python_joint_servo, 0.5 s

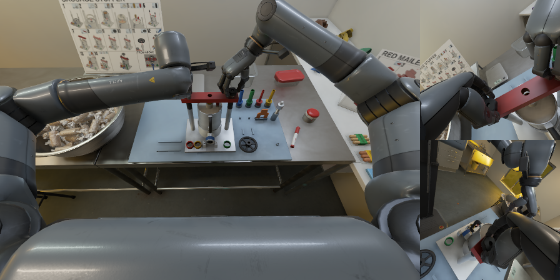R joints 67 50 -50 88 113 -85 -60, 570 -90 270, -1 -1 -100, -34 94 -1, 30, tips 17 24 123, 26 71 125, 6 70 125, -13 40 66. L joints 65 56 -65 122 45 -88 87, 570 78 270, -1 -1 -100, -99 -14 1, 29, tips 18 -23 124, 25 -67 125, 6 -69 125, -13 -40 66. Torso joints 773. Base. Head 0 58. Camera 120 -1 652, 52 0 -85, -1 -100 0
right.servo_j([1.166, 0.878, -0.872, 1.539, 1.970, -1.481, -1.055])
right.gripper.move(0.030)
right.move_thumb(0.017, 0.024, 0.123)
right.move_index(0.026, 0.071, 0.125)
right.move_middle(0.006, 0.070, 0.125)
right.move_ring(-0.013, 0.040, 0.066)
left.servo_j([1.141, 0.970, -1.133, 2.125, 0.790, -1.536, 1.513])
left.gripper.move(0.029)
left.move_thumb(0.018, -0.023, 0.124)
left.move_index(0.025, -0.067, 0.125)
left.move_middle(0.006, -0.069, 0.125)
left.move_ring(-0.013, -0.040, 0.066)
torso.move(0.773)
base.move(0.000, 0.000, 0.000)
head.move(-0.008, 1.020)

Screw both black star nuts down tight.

right.servo_j([1.099, 1.017, -0.878, 1.760, 1.843, -1.219, -0.629])
right.gripper.move(0.013)
right.move_thumb(0.019, 0.040, 0.119)
right.move_index(0.025, 0.060, 0.123)
right.move_middle(0.006, 0.061, 0.121)
right.move_ring(-0.013, 0.040, 0.061)
left.servo_j([1.081, 1.076, -1.063, 2.151, 0.892, -1.263, 1.097])
left.gripper.move(0.012)
left.move_thumb(0.018, -0.041, 0.119)
left.move_index(0.024, -0.059, 0.123)
left.move_middle(0.006, -0.061, 0.122)
left.move_ring(-0.013, -0.040, 0.061)
torso.move(0.771)
